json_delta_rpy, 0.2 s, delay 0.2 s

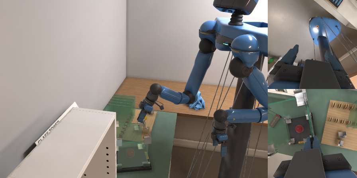R 549 -18 225, 41 1 -91, 2 -100 0, 11. L 117 216 137, -12 0 -99, 0 -100 0, 94. Base. Camera 790 1392 1060, -13 -91 -40, -99 13 2

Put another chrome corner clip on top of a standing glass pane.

{"right": {"position": {"x": 0.4, "y": 0.0, "z": 0.5}, "grip": 0.23}}
